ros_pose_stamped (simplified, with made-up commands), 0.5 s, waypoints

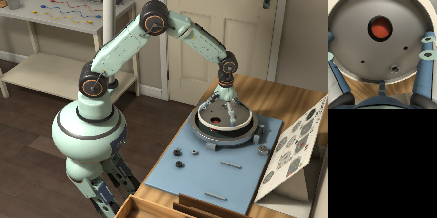R 474 210 940, 0 -1 -100, -60 80 0, 142, tips 0 -104 130, 84 47 140, -86 49 138. Base. Camera 844 -1206 2045, -34 73 -60, 92 40 -3
pose: {position: {x: 0.4741, y: 0.2101, z: 0.9404}, orientation: {x: 0.315, y: -0.949, z: 0.003, w: 0.002}}
gripper: {position: 0.1421}
thumb: {thumb_x: 0.0000, thumb_y: -0.1040, thumb_z: 0.1299}
index: {index_x: 0.0844, index_y: 0.0472, index_z: 0.1401}
middle: {middle_x: -0.0862, middle_y: 0.0495, middle_z: 0.1384}
base: {forward: 0.0000, left: 0.0000, turn_left: 0.000}

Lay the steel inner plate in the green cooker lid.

pose: {position: {x: 0.4738, y: 0.2101, z: 0.9403}, orientation: {x: 0.316, y: -0.949, z: 0.001, w: 0.001}}
thumb: {thumb_x: 0.0000, thumb_y: -0.1295, thumb_z: 0.1040}
index: {index_x: 0.1023, index_y: 0.0642, index_z: 0.1121}
middle: {middle_x: -0.1035, middle_y: 0.0635, middle_z: 0.1121}
base: {forward: -0.0004, left: -0.0002, turn_left: 0.000}
